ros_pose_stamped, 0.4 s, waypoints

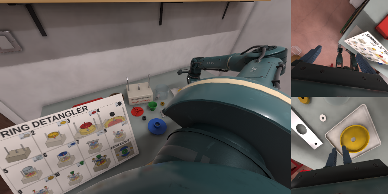R 222 -702 78, 0 1 -100, 49 -87 -1, 18. L 464 230 390, 0 0 -100, 0 -100 0, 110. Base. Head -51 41. Camera 82 -66 550, 47 -58 -66, -78 -63 0
right_pose: {position: {x: 0.2223, y: -0.7023, z: 0.0778}, orientation: {x: -0.967, y: -0.253, z: -0.003, w: 0.004}}
right_gripper: {position: 0.0184}
left_pose: {position: {x: 0.4639, y: 0.2297, z: 0.3897}, orientation: {x: 1.000, y: 0.000, z: 0.000, w: 0.000}}
left_gripper: {position: 0.1100}
base: {forward: 0.0000, left: 0.0000, turn_left: 0.000}
head: {pan: -0.893, tilt: 0.724}

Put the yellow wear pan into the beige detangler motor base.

right_pose: {position: {x: 0.2246, y: -0.7067, z: 0.0229}, orientation: {x: -0.967, y: -0.253, z: -0.005, w: -0.001}}
left_pose: {position: {x: 0.4636, y: 0.2299, z: 0.3898}, orientation: {x: 1.000, y: 0.000, z: 0.000, w: 0.000}}
base: {forward: -0.0002, left: -0.0001, turn_left: 0.000}
head: {pan: -0.890, tilt: 0.722}
